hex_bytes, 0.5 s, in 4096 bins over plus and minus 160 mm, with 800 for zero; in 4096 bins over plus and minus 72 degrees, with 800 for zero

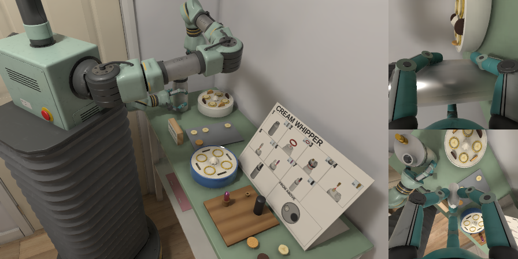R 18 505 1090, 10 98 20, 71 7 -70, 17, tips 0 -16 146, 14 8 145, -14 8 146. L -49 725 1191, 87 10 48, 17 86 -49, 77, tips 0 42 145, 30 -12 144, -55 -36 146. Base. Camera 813, 1 62 78, 100 -1 0

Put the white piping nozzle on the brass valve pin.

98127195A7C06EE6EEFC98008008008008008008008008007F77FD7FF8008008008EB800800800800800800800800800800800800
